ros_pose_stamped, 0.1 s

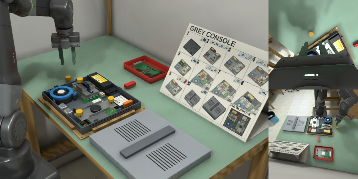R 462 185 99, 0 0 -100, 76 -65 0, 36. Base. Camera -286 -892 734, 63 58 -52, 68 -73 0
pose: {position: {x: 0.4617, y: 0.1848, z: 0.0988}, orientation: {x: 0.909, y: 0.417, z: -0.001, w: 0.000}}
gripper: {position: 0.0364}
base: {forward: 0.0000, left: 0.0000, turn_left: 0.000}

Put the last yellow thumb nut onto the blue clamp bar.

pose: {position: {x: 0.4631, y: 0.1961, z: 0.0956}, orientation: {x: 0.830, y: 0.557, z: 0.000, w: 0.000}}
base: {forward: -0.0001, left: -0.0001, turn_left: 0.000}
